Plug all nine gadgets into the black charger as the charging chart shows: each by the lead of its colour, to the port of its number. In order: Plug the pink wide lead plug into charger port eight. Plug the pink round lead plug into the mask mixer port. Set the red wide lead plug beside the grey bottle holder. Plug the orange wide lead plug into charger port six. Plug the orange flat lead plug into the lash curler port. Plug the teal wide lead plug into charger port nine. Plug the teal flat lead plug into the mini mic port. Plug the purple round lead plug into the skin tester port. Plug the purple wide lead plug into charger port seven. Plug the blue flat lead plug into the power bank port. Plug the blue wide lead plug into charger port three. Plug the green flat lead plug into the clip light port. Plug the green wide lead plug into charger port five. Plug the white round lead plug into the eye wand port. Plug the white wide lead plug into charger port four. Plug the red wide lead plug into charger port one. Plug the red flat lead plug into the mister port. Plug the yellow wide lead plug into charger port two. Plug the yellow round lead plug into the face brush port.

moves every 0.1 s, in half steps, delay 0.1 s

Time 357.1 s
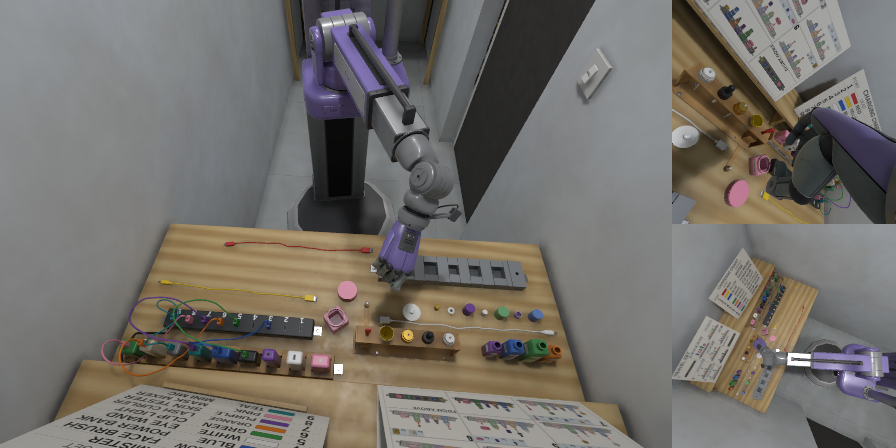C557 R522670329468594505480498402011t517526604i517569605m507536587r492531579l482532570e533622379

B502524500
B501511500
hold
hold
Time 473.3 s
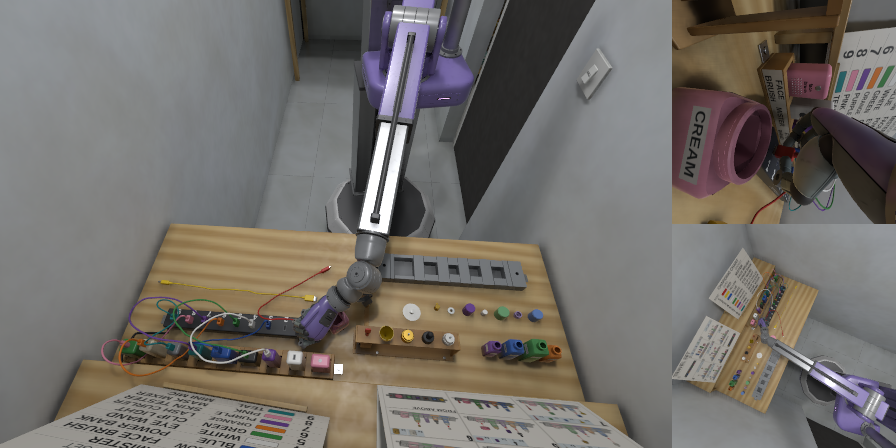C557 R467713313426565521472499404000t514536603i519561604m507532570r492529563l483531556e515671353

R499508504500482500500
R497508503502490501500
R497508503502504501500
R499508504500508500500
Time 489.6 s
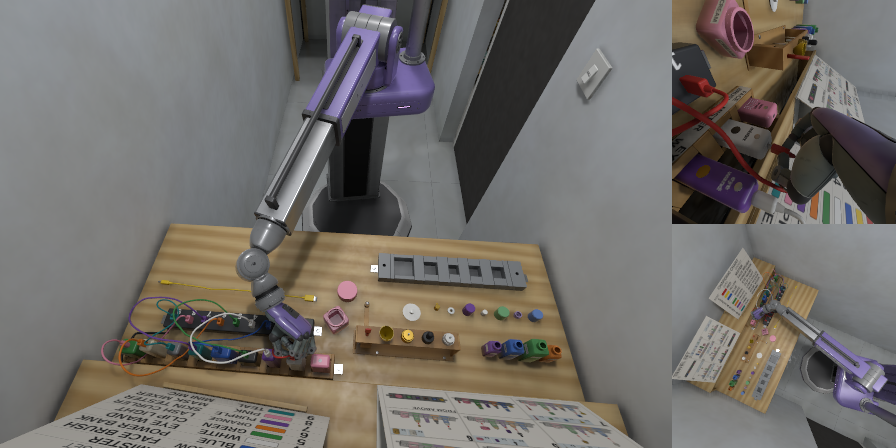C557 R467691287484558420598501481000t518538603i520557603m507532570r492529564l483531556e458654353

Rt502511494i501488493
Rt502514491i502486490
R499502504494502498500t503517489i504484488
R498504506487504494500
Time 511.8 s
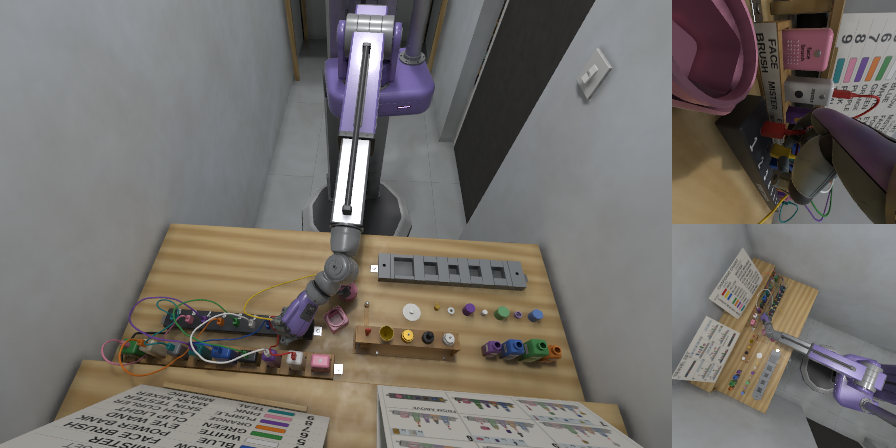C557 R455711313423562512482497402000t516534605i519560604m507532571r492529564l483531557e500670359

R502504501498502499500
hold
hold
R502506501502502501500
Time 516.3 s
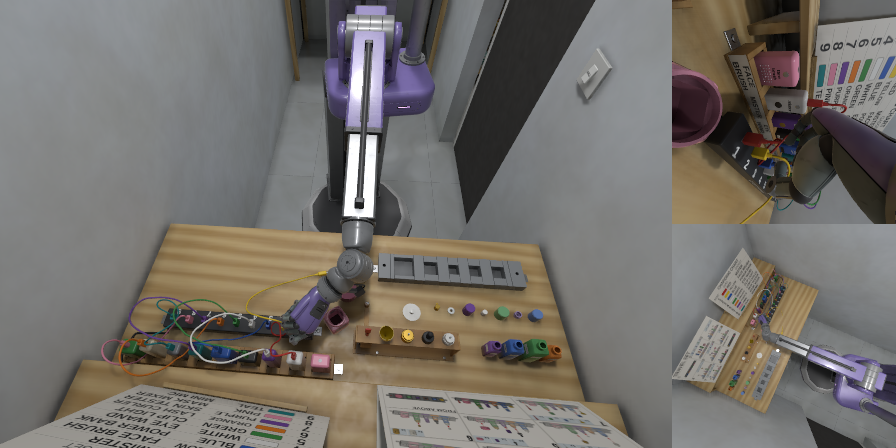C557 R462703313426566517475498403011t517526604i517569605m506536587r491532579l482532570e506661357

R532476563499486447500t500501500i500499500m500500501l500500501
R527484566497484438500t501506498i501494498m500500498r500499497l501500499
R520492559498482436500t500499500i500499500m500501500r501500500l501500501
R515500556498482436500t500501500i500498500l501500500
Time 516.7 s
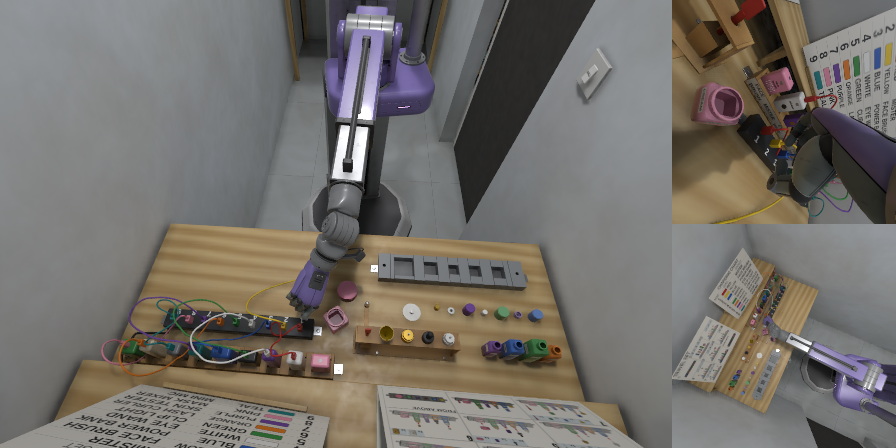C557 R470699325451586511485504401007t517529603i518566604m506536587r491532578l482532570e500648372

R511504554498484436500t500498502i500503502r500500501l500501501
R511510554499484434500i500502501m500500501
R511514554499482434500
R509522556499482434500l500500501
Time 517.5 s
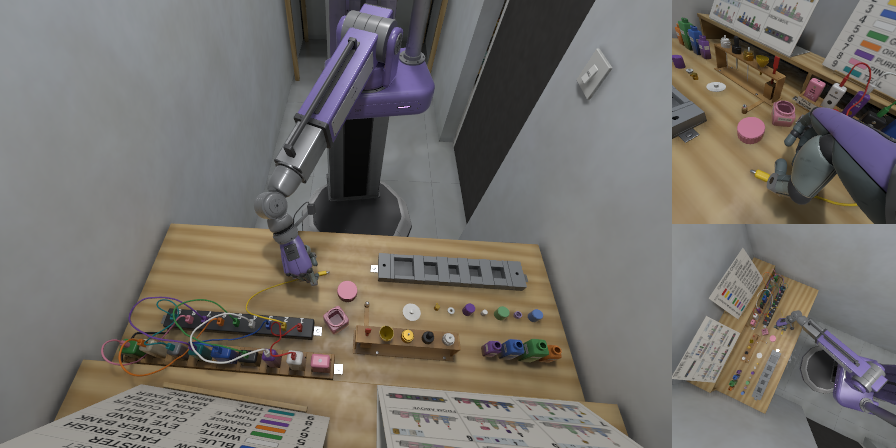C557 R479709350540591507516501401007t518529604i518567605m506537587r491531579l482532571e465656394

R505550523
R503530509
R499510504503500499500
hold
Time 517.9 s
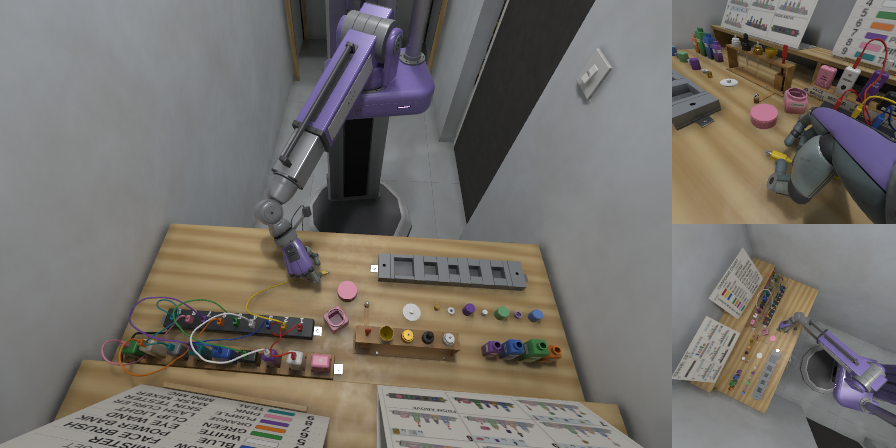C557 R481718355547588508518499402007t518529604i518567605m506537587r491531578l482532571e461667398

hold
R502508494500502500500
R502518488500504500500
R501524492
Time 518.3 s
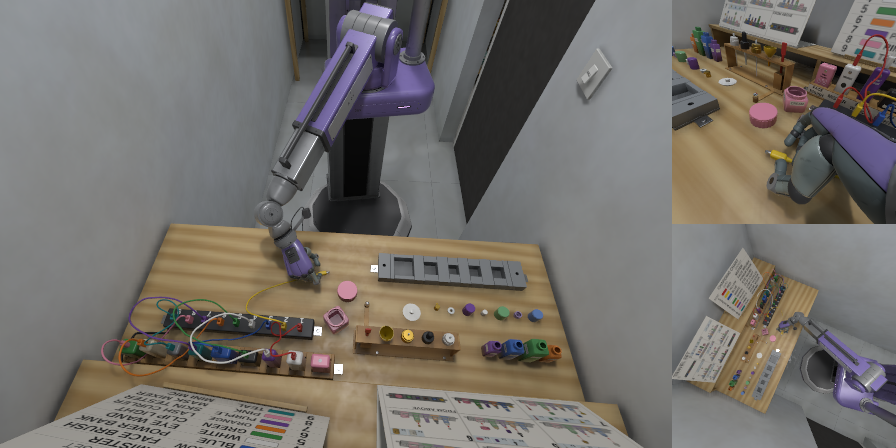C557 R480719354548588508518500402007t518529604i518567605m506537587r491531578l482532571e461668397

R501522498
R500516500
R500510500
R500504500
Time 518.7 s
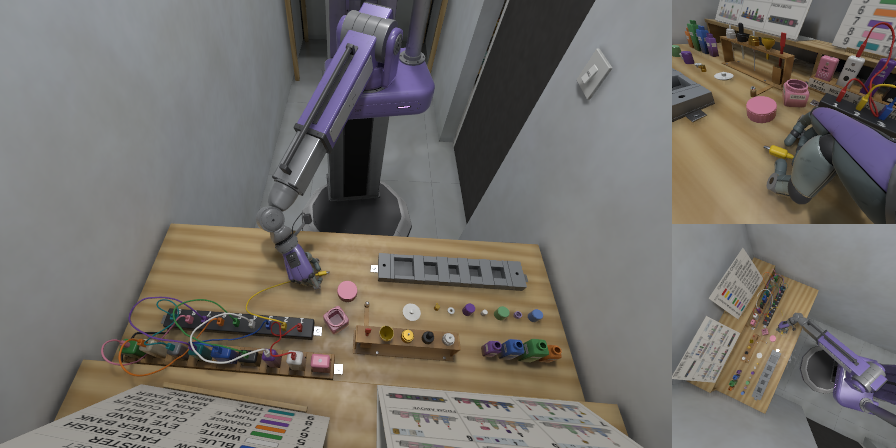C557 R481724353548588508517500401007t518529604i518567605m506537587r491531578l482532571e461672396

Rt500502500i500499500
Rt499505500i500496500
hold
Ri500496500
Ri500496500
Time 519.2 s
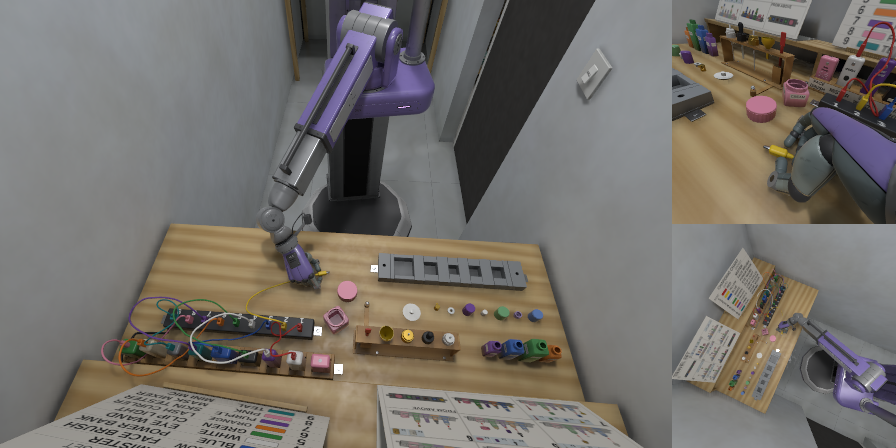C557 R480724353548588508517500401002t518532604i518563605m506536587r491531578l482532571e461673396

Ri500495499
Rt500502500i501495499
Rt500503500i501495499
Rt499501499i500498499m500500499l501500500
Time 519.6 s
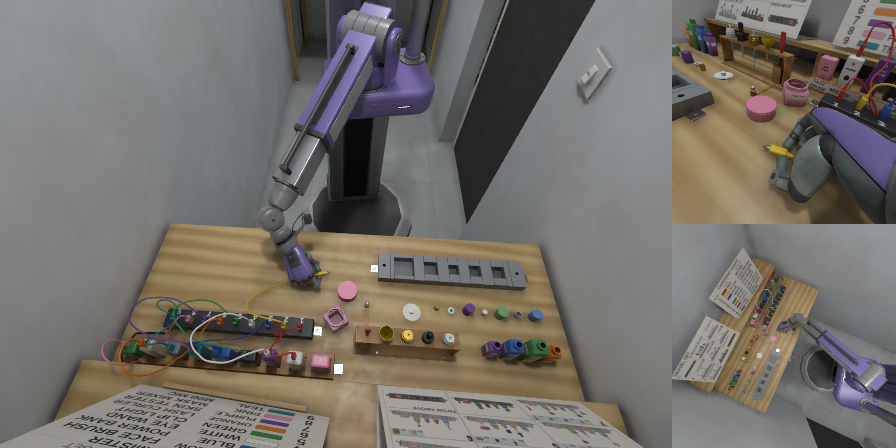C557 R480724353548588508516500401000t518534604i519559604m506536587r491531578l482532571e461673396

Rt500504498i501496497m500499497r500499497l501500498
Rt500507497i501493496m500498496r500499496l502499496
Rm500498496r500499496
Ri501493496m500498496r500499496l502499496
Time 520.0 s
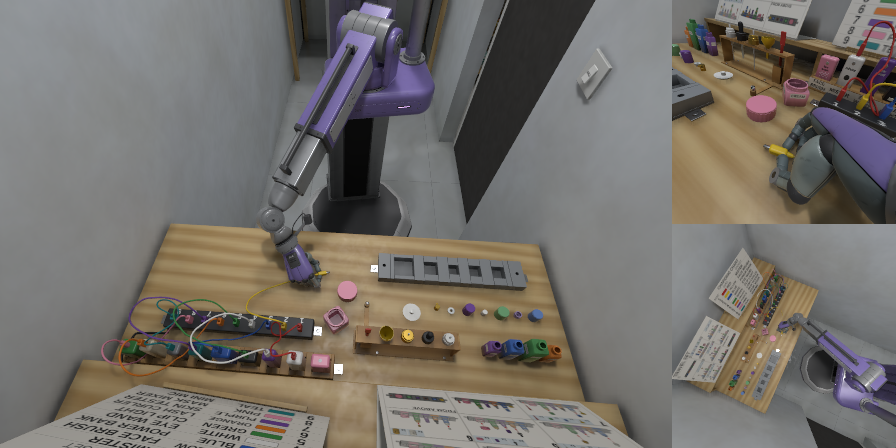C557 R480724353548588508516500401000t518535604i519558604m506536585r491531577l482532569e461673396

Rm500498496r500499496l501499496
Rm500499496r500499496l501499496
Rm500499496r500499496l501499496
Rm500499496r500499496l501500496
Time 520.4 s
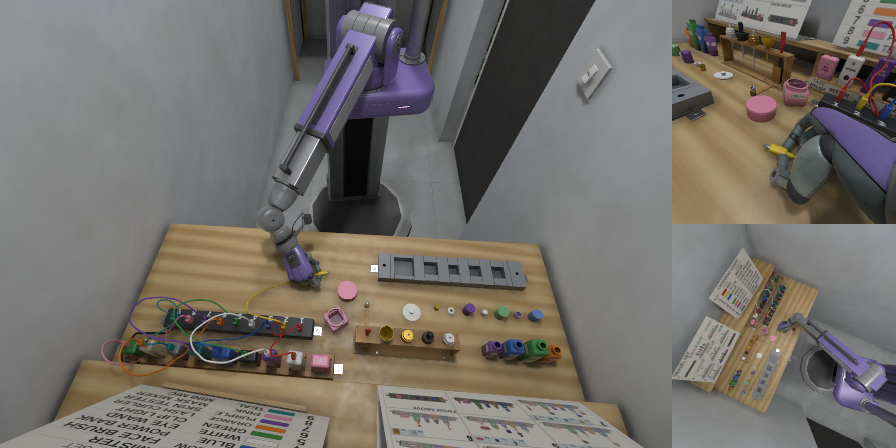C557 R480724353548588508517500401000t519536604i519558604m507533579r492530572l483530563e461673396

Rt500507496i502492495m500499496r500499496
R501488498t500509495i502490494m500499496r500499496
R502470494499500502500t500510494m500499496r500499496l500501498
R501444490499500508500t500506496i501492495m500499496r500500496
R501424484496500518500t500504497i501495497m500500497l500501498
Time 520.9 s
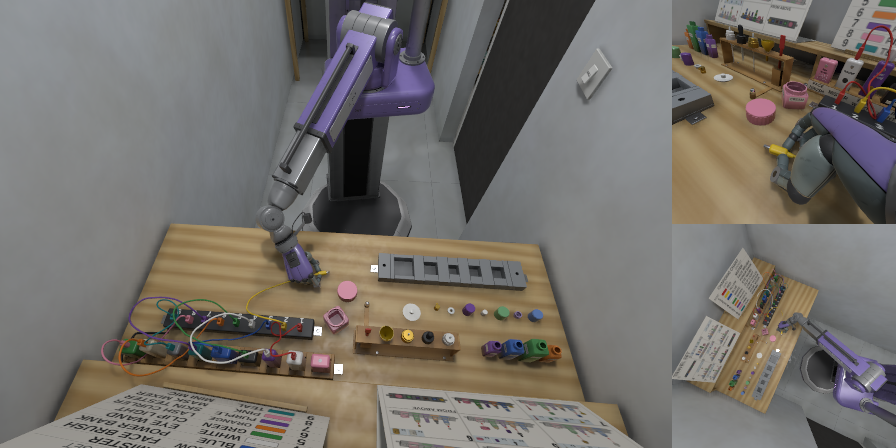C557 R481721352547588508516500401000t518536604i519558604m507532574r492528568l484530559e461670395

R504404474493498534500r500500497
R507396466491498546500m500501498r500500497
R508396458488496555500i501494497
R507408454489496559500t500505497i501493496r500501498
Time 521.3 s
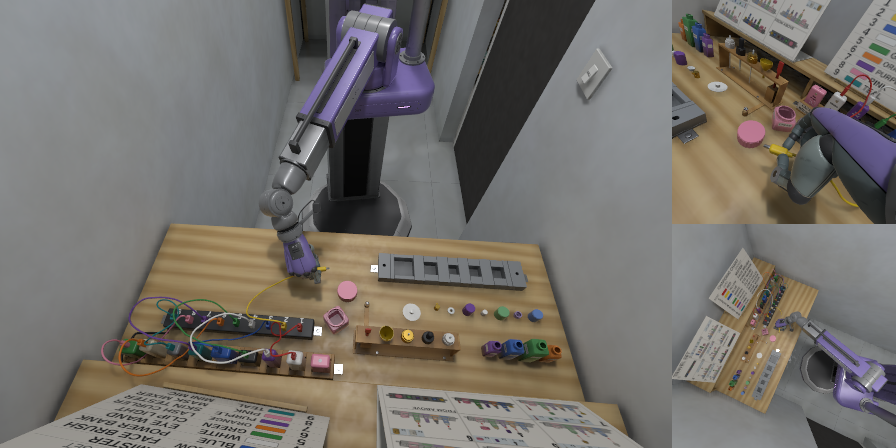C557 R480703347526597504517500402000t518536604i519558604m507532571r492528565l483531556e470650393

R507420448489496559500t501506496i502492495
R507430441487496559500t501507496i502491495
R506440432487496559500t501508495i502490494
R506448426488498561500t501509494i502489493
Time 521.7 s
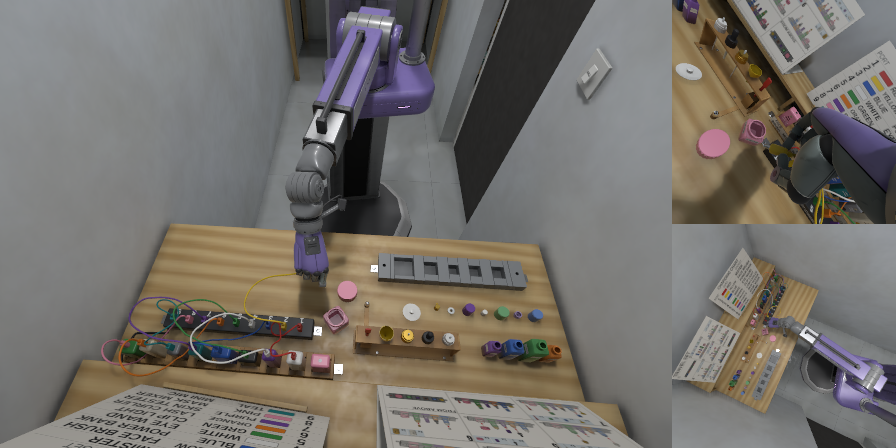C557 R480685335483598496521499402000t518536604i519558604m507533570r492529564l483531556e487633388

R504460417488498561500
R504474411487496559500
R502492399487496559500i502490494
R500508392488496555500
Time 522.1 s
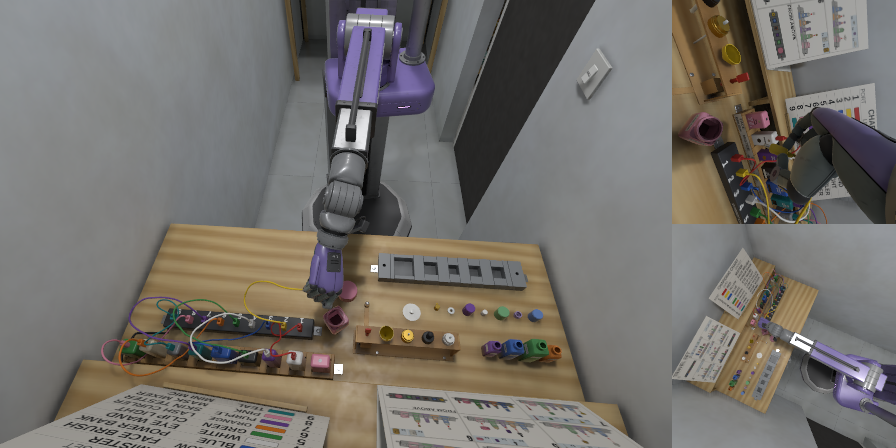C557 R480675317443581487523500403000t519536604i519558603m507533570r492529564l483531556e503631375

R501534391492496544500
R499554403494498530500
R496564431497498516500
R497564459498498506500
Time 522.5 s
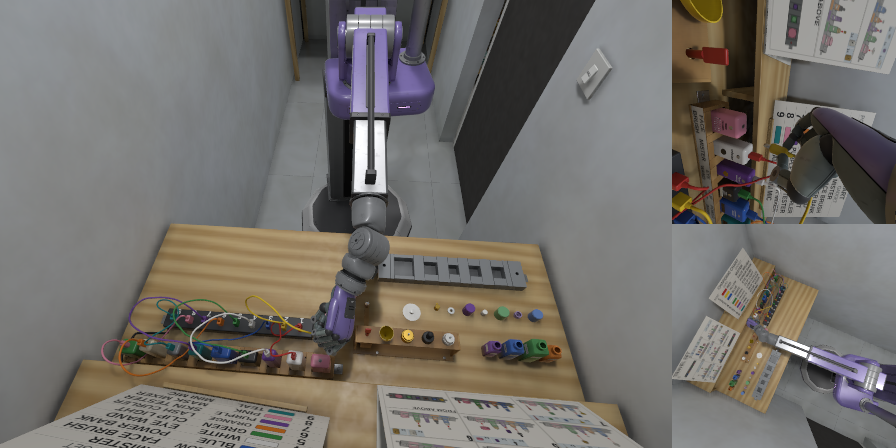C557 R479680294421558481524502403000t519536604i519558604m507533570r492529564l483531556e512644355

R497548482
R497532495t500508495i502491495
Rt500507496i502492496
R499504502t500503498i501495498
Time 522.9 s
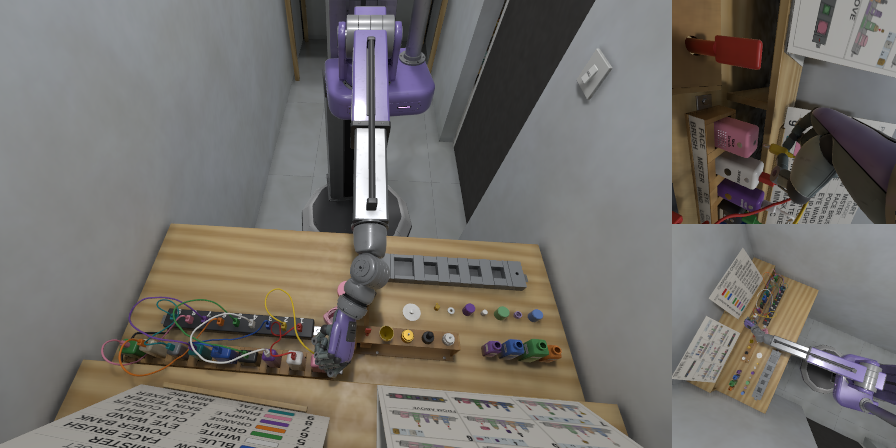C557 R479690288419556480525502403000t519536604i519558604m507533570r492529564l483531556e512654349

Ri500495497
hold
hold
hold
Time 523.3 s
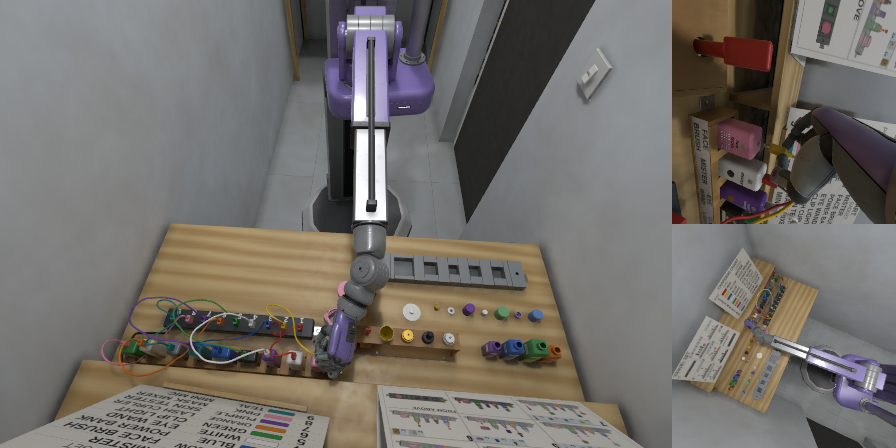C557 R479691288419556480525501403000t519536604i519558604m507533570r492529564l483531556e512655349

hold
hold
hold
R497504501502504501500
R496508501502508501500
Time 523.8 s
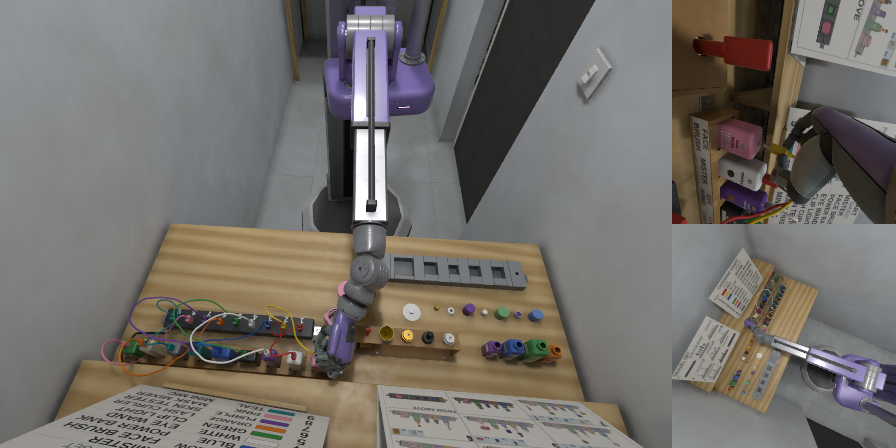C557 R479691288419556480525502403000t519536604i519558604m507533570r492529564l483531556e512655349

R496508501
R497506503
R499506502
R499506502
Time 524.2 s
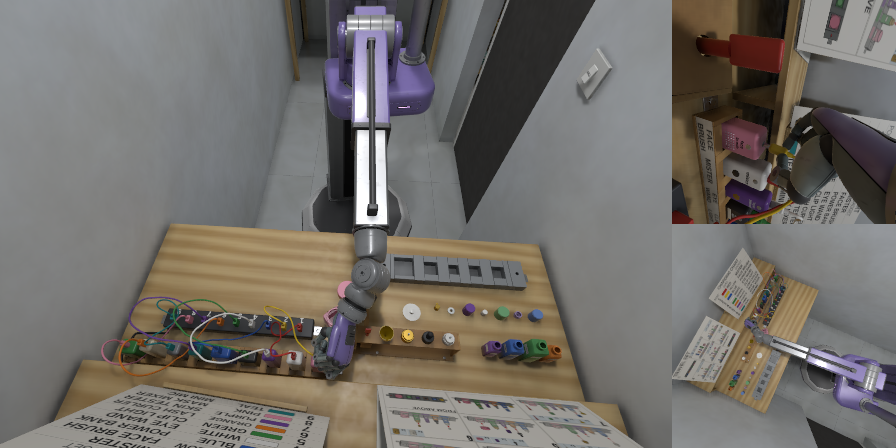C557 R479693288419556483522503402000t519536604i519558604m507533570r492529564l483531556e512656348

R499504502
Rt500504497i501493496l501500501
Rt500506497i501492496
Rt501507496i502491495
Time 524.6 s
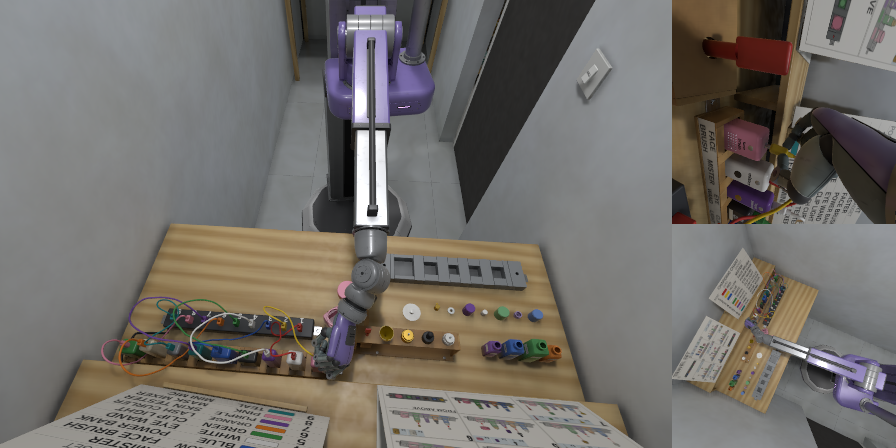C557 R479694288419556483522502402000t518536604i519558604m507533570r492529564l483531556e513657348

Rt501510494i502488493m500500501l500500502
R499502502499500504500t503517489i504483488m500500502r499500500
R501502503497500509500t503521485i503479483
R503502505494500511500t504522484m501500500r500500499
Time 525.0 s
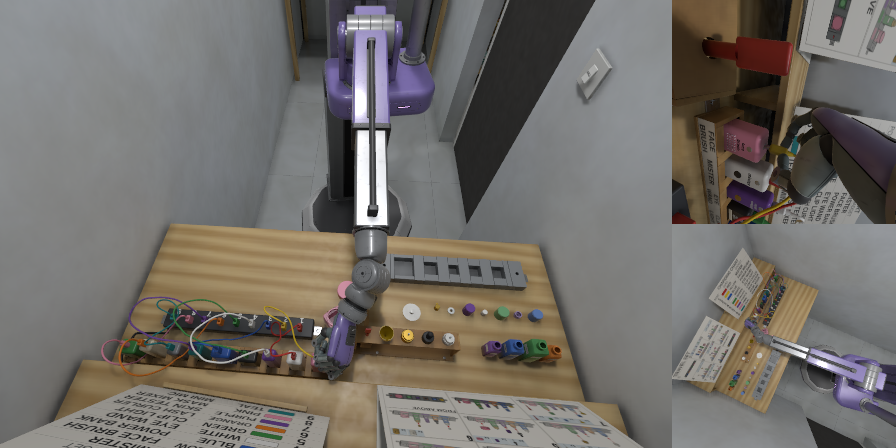C557 R479694288419555483522502402000t518536604i522557604m507533570r492529564l483531556e513657348

R503502505494500511500t504523484m500500499
R501506504496502507500l501500500
R499508502497504503500
R497512501
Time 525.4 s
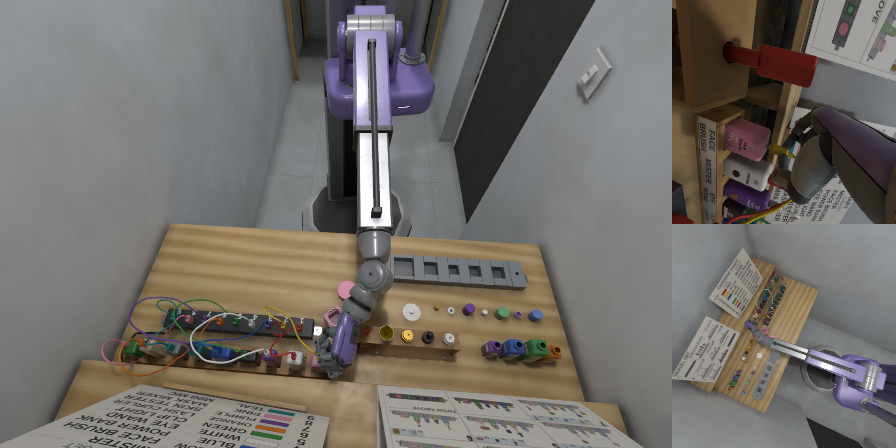C557 R479694288415548481521500402000t517537604i519557603m507533571r492529565l483531557e515661349

R497512501500502500500
R497510501
R497510501502502501500
hold
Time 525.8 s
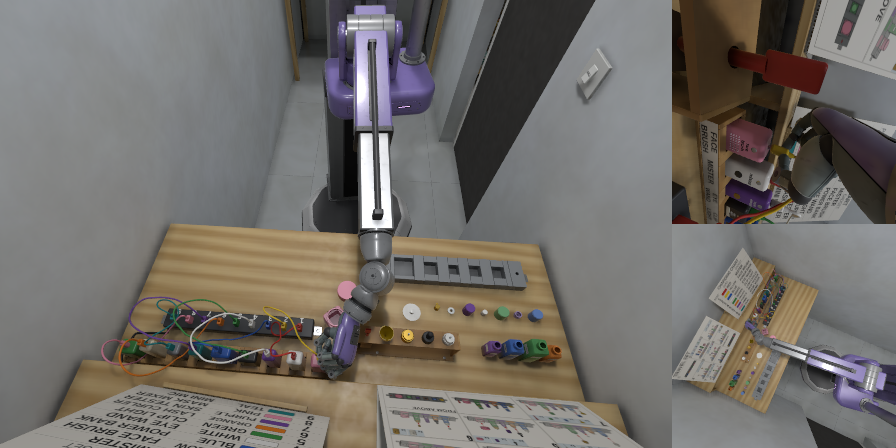C557 R480695288414548482520499402000t517537604i519557603m507533570r492529564l483531557e516662348

hold
R496510501498500499500
R497512501498502499500
R497512503
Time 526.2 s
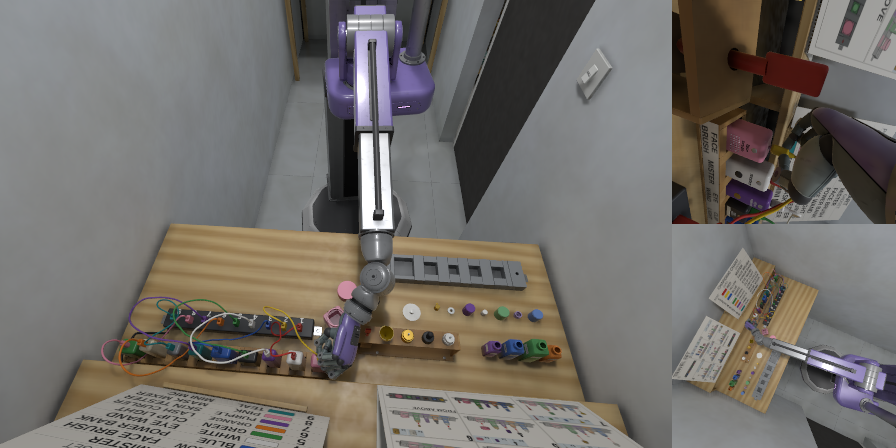C557 R480695288414548483519500402000t517537604i519557603m507533570r492529564l483531557e516662348

R497510503497502501500
R497510503496502501500
hold
R497510501500502500500t506523483i505480485
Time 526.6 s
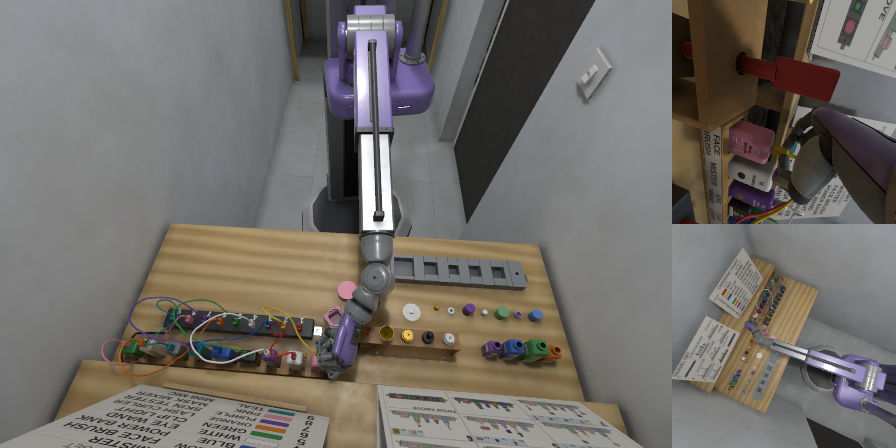C557 R480696289414548483518497402000t516537604i519557603m507533570r492529564l483531557e517663348

hold
hold
R497504501
R497498501
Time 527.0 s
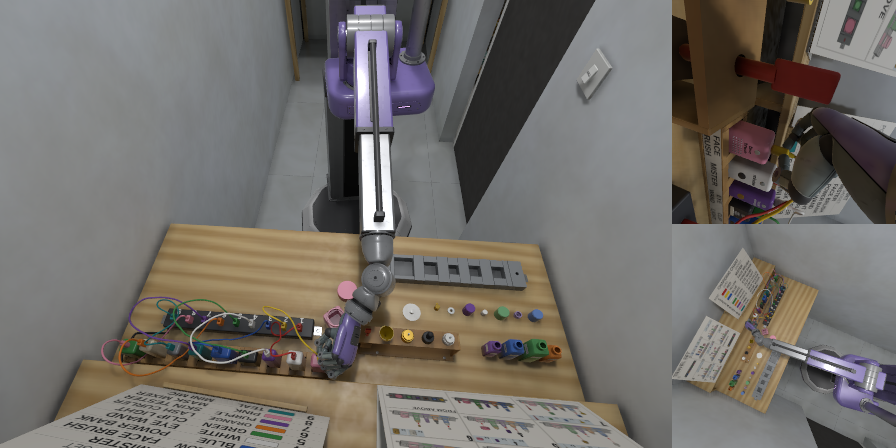C557 R480696289414548484517497402000t516537604i519557603m507533570r492529564l483531557e517663348

R497496501
R499496502t504518488i504484489
R499496502t501507496i501494497
R499496502t499500500i500501500r500500499
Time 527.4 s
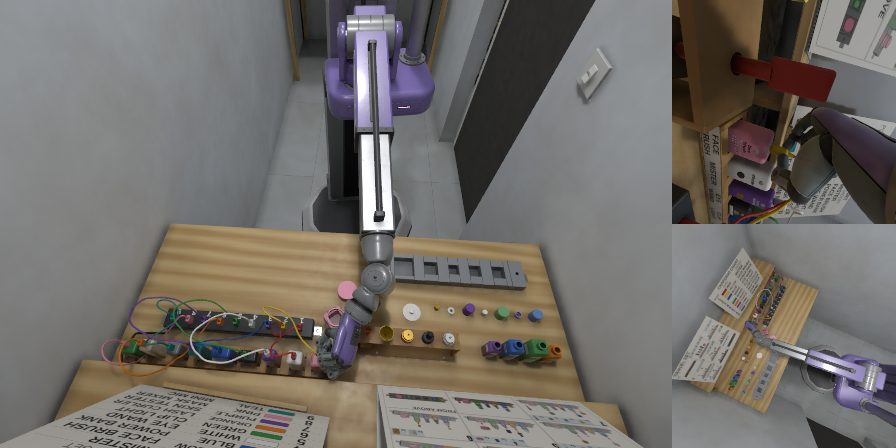C557 R480696289414548484517497401000t518537604i519557604m507533570r492529564l483531557e517663348

Rt499499500r500500501
Rt499499500r499500500
Rt500498500i500500499r500500499
Rt500497499i500502500r500500499
Rt500493500i499507501m500500504r500500503l500499504
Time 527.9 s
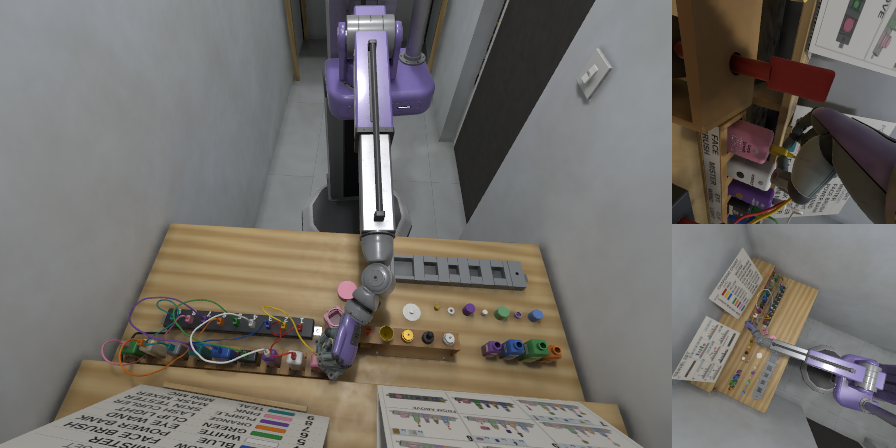C557 R480695289414548484517497401000t517534605i519560604m507533570r492529565l483531557e517662348

Rt500492499i498509501m500500507r499501507l499500505
Rt500496500i499506501m500502511r499501505l500500506
Ri499502500m500502510r500500503l500501509
Ri500499500r500502507l500501509
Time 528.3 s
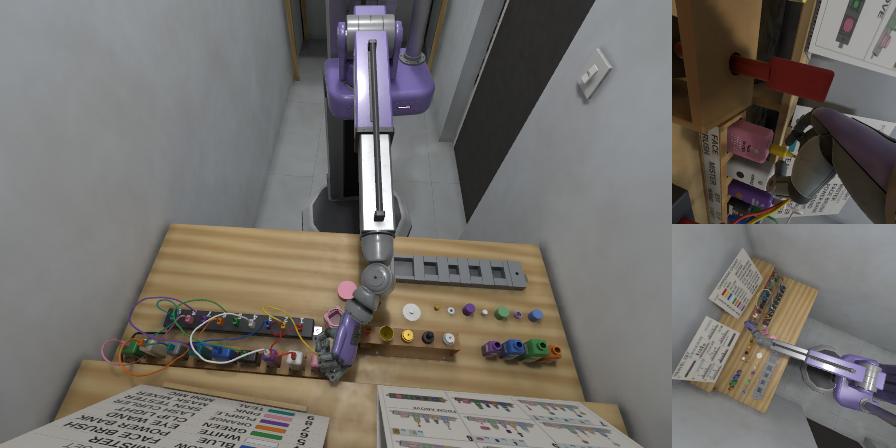C557 R480695289414548484517497401008t517527604i517568605m507533579r492530571l483531562e517662348

R499496502m499502506
R505488504m499501503r499501503
R513478504m500501502r499500502l500501502
R523464506m500501501
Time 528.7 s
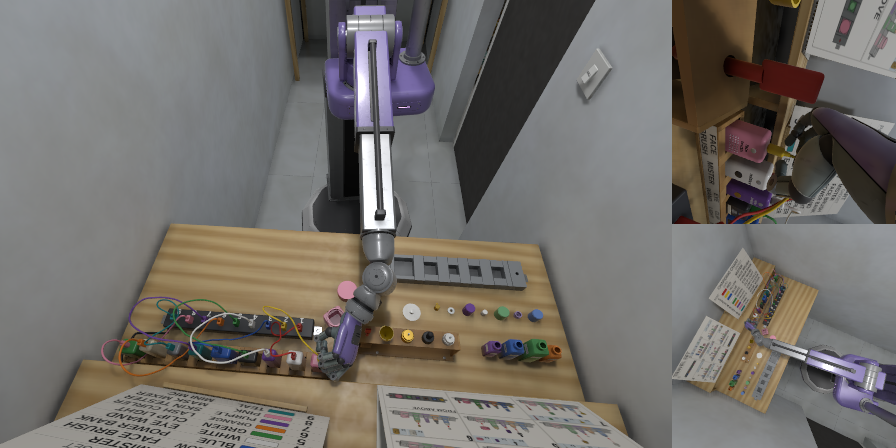C557 R480695289414548484517497401008t517528604i518567605m506535585r492531577l482532569e517662349

R527456507
R519470506m500501501
hold
R499496502
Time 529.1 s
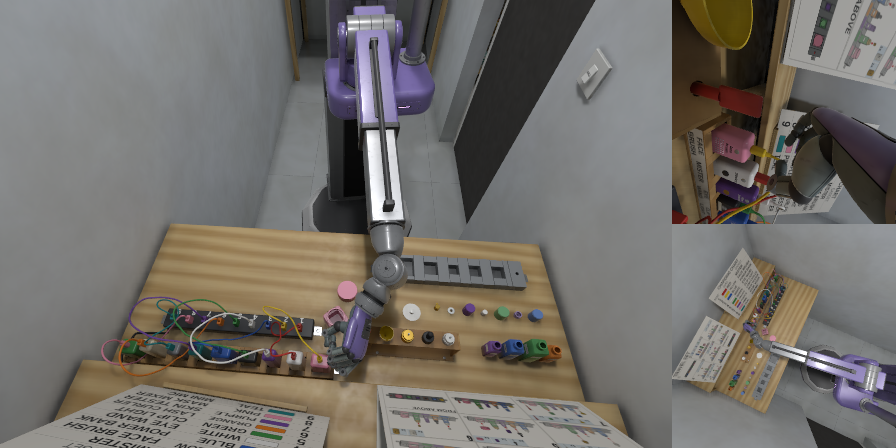C557 R485688290414548484517497401008t517528604i518567605m506536586r491531579l482532570e521656350

hold
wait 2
R503480511
R506458525t500499500i500502500
R510440546t500495500i500505500
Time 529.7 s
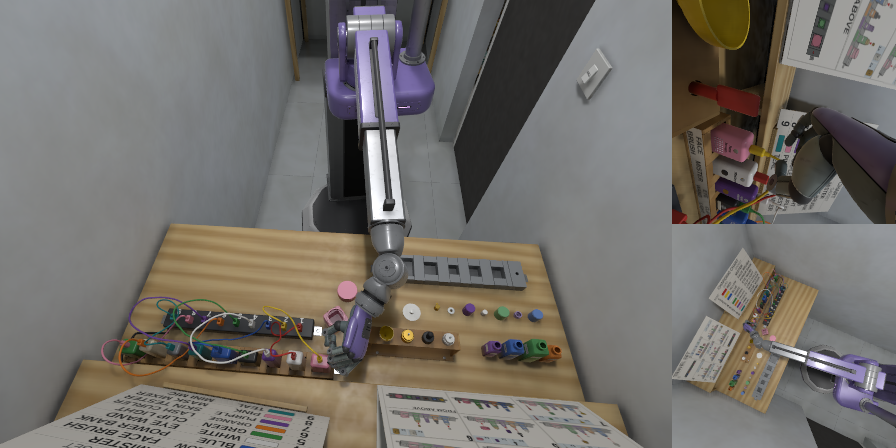C557 R485686290414548484517497401008t517528604i518567605m506536586r491531579l482532570e522654351

R512434565t499492501i499508500
R511434580t499490502i499510500
R511444588t498489505i498511505
R511452592t498488509i498511510
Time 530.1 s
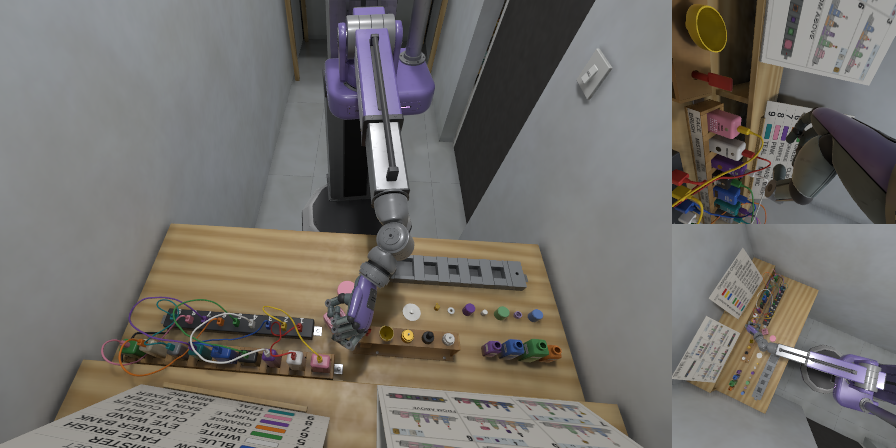C557 R488673303414548483517497402019t517521605i517575605m506536587r491531579l482532570e524643364

R510460596t499489512i499511514
R508468597t500492510i500505511
R507474593t500496506i500502506
R505482573500502500500i500502502
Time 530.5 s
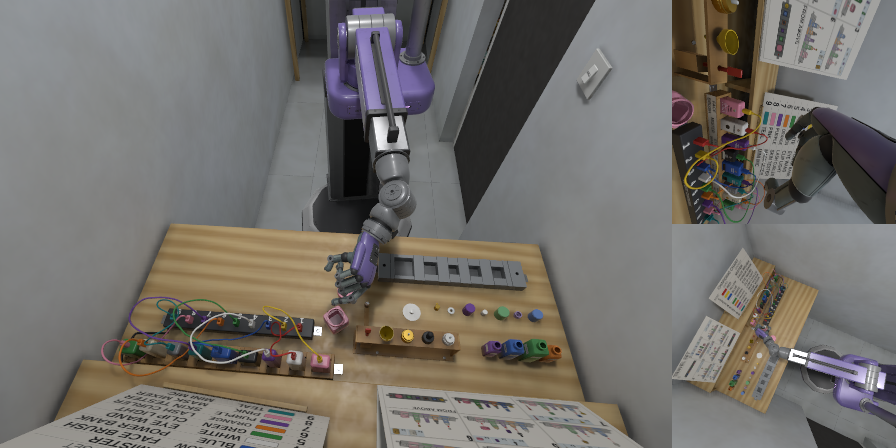C557 R490664323414548483518497402040t515507618i515588619m506536587r491531579l482532570e525635384

R502490551t500499502
R500496525
hold
hold
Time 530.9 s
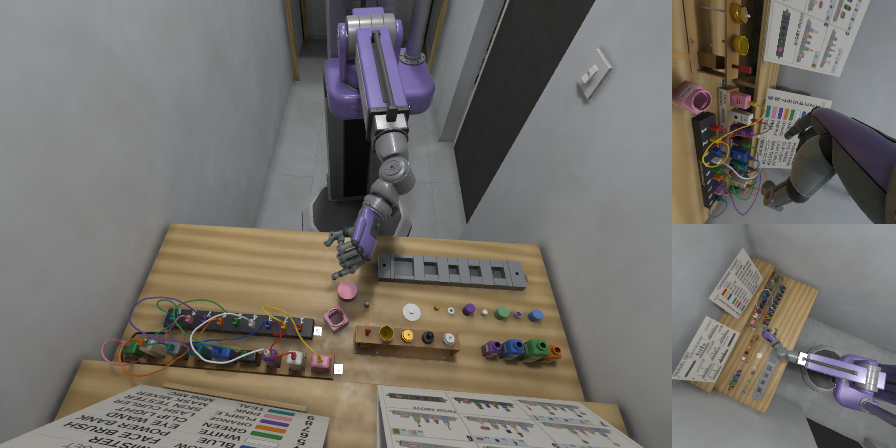C557 R491662334414548483517496402042t515506621i515590621m506536587r491531579l482532570e526633395

hold
hold
hold
hold
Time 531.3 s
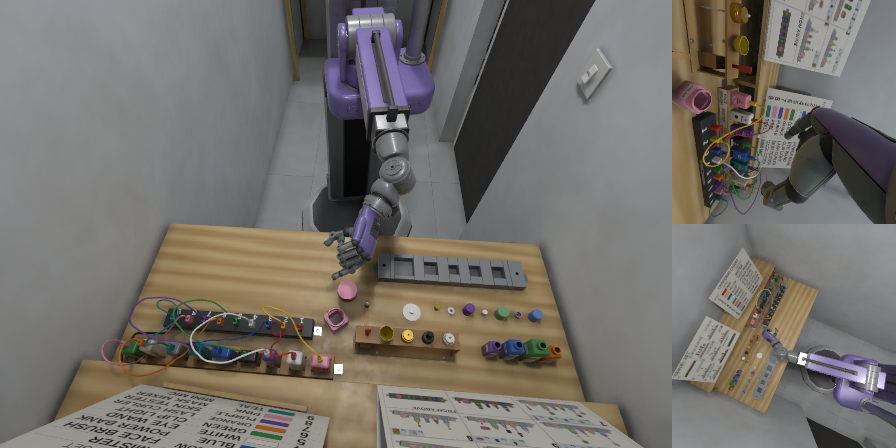C557 R491662335414548484517497401043t515505621i515590621m506536587r491531579l482532570e526633395

hold
hold
hold
hold
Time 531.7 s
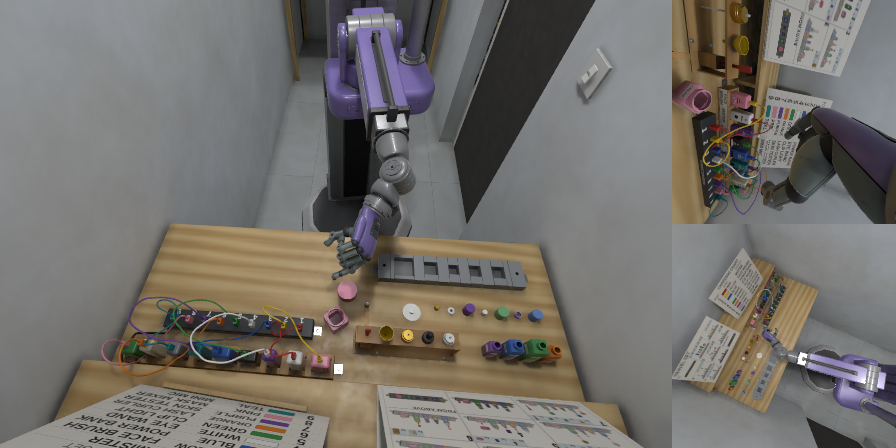C557 R491662335414548484517497401043t515505621i515590621m506536587r491531579l482532570e526633395

hold
hold
hold
hold
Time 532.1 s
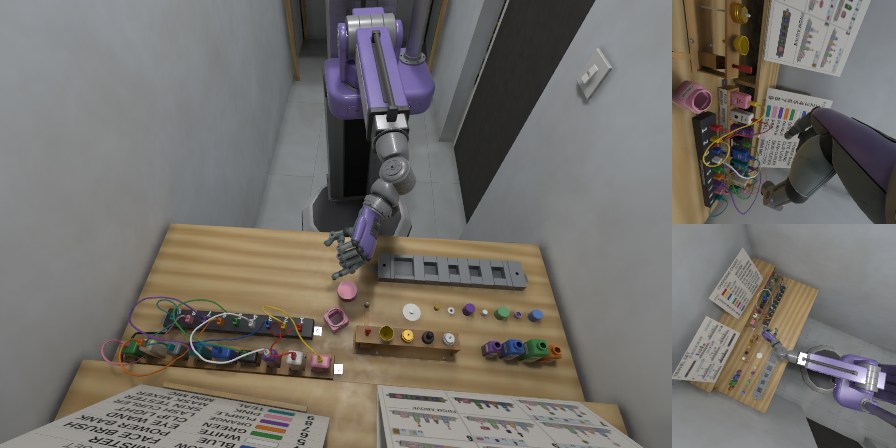C557 R491662335414548484517497401043t515505621i515590621m506536587r491531579l482532570e526633395

done
